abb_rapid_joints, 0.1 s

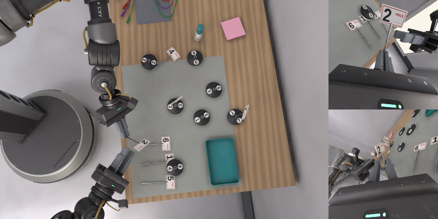R joints 64 -8 -79 56 -23 27 -77, 531 289 137, -12 99 -11, 64 -1 -77, 19. L joints 86 81 -108 131 -21 -20 -58, 479 326 105, 63 -43 -64, -17 -89 43, 3. Torso joints 738. Camera 623 359 1037, -10 12 -99, 78 63 0
T_ROB_R: MoveAbsJ [64.0,-8.0,-78.8,56.2,-22.6,27.1,-77.5], vmax, fine, tool0;
T_ROB_R: g_MoveTo 18.9;
T_ROB_L: MoveAbsJ [85.9,80.7,-108.0,131.3,-21.3,-20.1,-58.3], vmax, fine, tool0;
T_ROB_L: g_MoveTo 2.9;
Set_torso [737.9];

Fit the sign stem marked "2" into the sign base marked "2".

T_ROB_R: MoveAbsJ [64.3,-12.7,-79.6,50.1,-21.7,28.4,-77.9], vmax, fine, tool0;
T_ROB_L: MoveAbsJ [86.0,80.6,-108.0,131.4,-21.2,-20.1,-58.1], vmax, fine, tool0;
T_ROB_L: g_MoveTo 0.4;
